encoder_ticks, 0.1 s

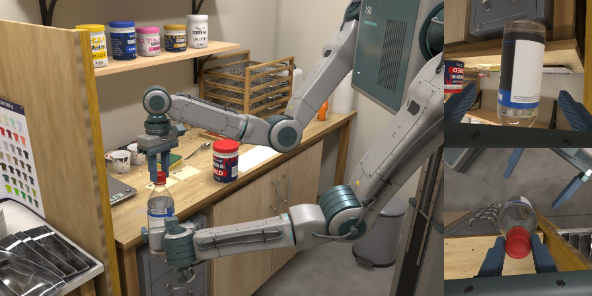R joints 36 -13 75 -6 -110 48, 671 -98 1011, 1 10 -100, 67 74 8, 33. L joints 24 -6 55 65 -71 84, 653 -16 892, 20 -91 -37, 98 21 2, 110. Torso joints 918. Camera 585 891 1511, -8 -92 -39, -100 8 1
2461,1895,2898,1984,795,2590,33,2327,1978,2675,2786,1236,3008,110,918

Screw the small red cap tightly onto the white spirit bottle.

2461,1895,2902,1986,793,2590,0,2324,1978,2680,2785,1234,3011,110,918
